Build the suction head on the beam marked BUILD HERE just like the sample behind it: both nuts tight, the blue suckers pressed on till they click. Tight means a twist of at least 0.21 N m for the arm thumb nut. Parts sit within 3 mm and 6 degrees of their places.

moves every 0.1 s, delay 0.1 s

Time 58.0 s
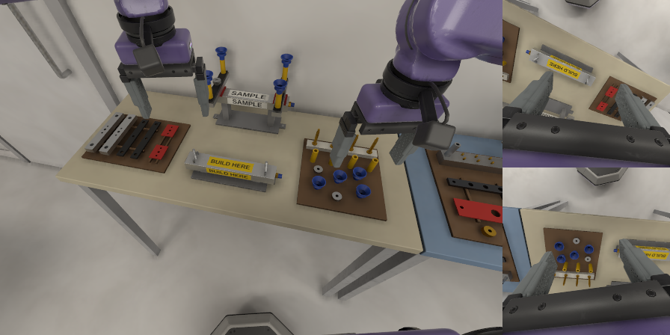C553 R546578312500600500400500495094e611526258 L464570333500600500400500495094e417511264

hold
B500500503
B500500512
B500500525
L498500500 B500500538
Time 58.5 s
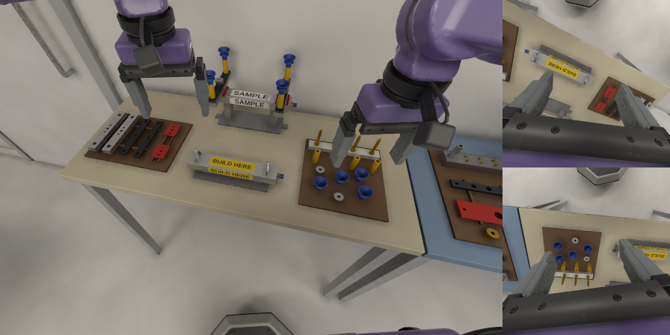C553 R546578312500600500400500495094e611526257 L464570333500600500400500495094e417511265

R498500500 B500500549
B500500559
R498500500 B500500568
L499500499 B499500574
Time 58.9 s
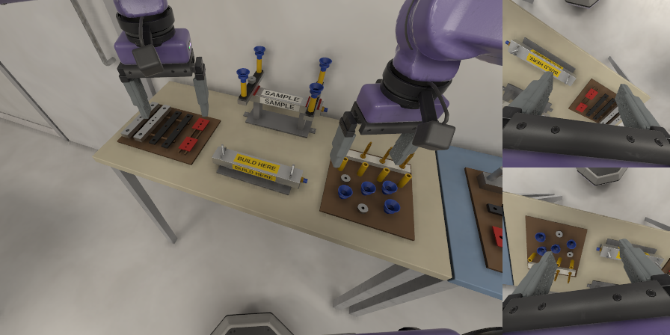C553 R546578312500600500400500495094e612526255 L464570333500600500400500495094e418512266

B499500579
R499499500 B500500582
B500500583
B500500581
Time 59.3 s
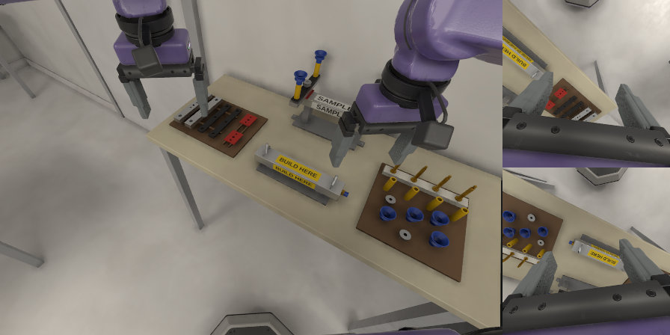C553 R546578312500600500400500495094e612526254 L464570333500600500400500495094e418512267

B500500578
B500500573
B499500566
B499500556
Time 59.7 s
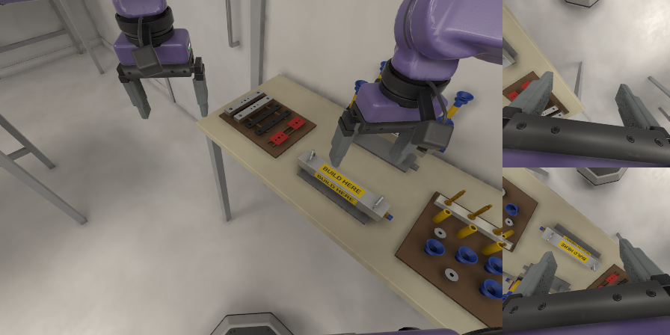C553 R546578312500600500400500495094e611526255 L464570333500600500400500495094e418511266

R501500499 B500500546
B500500534
L502500501 B500500522
B501500509
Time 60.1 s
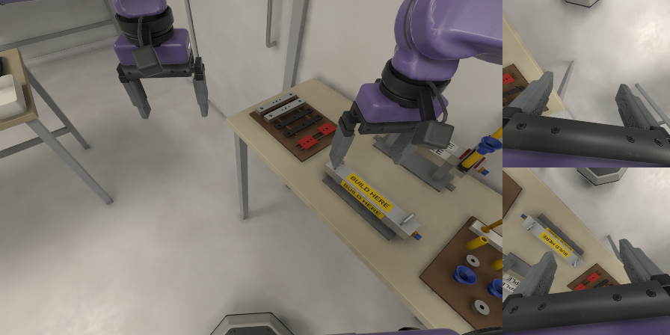C553 R546578312500600500400500495094e611526257 L464570333500600500400500495094e417511265

R502500499 B508500501
L502500500 B520500496
B535500494
B548500492
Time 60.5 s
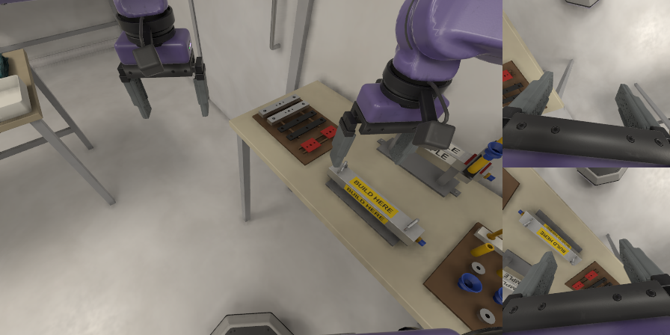C553 R546577312500600501400500495094e610527258 L464570334500600501400500495094e416512264

B557499490
B563499489
B565499490
B562500492
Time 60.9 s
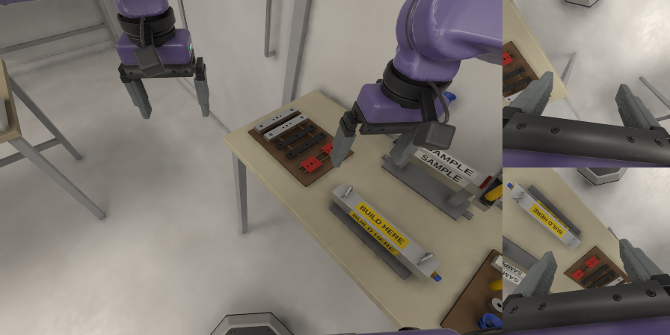C553 R546578312500600500400500495094e611526254 L464570333500600500400500495094e417511260

B556500492
B547500493
B534500493
B519500496
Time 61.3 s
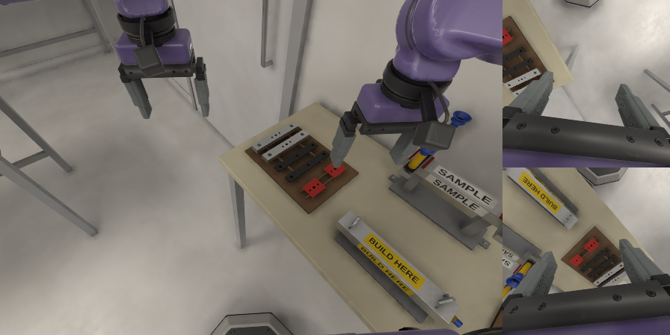C553 R546578311500600500400500495094e611526255 L464571333500600500400500495094e417511261

B506500496
B500500491
B499500480
B500500467
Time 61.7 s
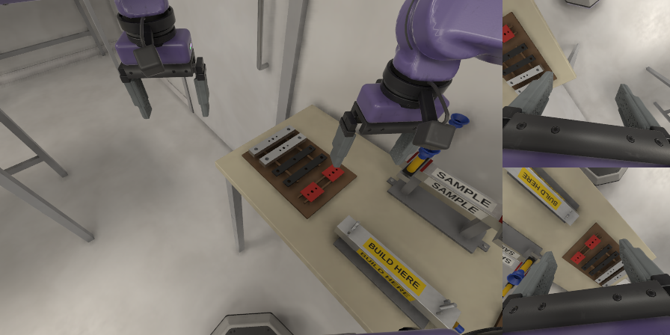C553 R546578312500600500400500495094e610526259 L464570333500600500400500495094e417512264

B500500456
R502501502 L502501503 B500500446
B499500438
L502498498 B499500430
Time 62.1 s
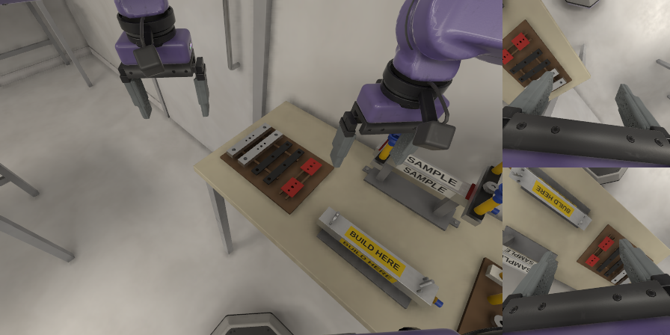C553 R546578312500600500400500495094e610526259 L464571333500600500400500495094e416511262

R501499497 B499500424
B500500420
B500500417
B500500415
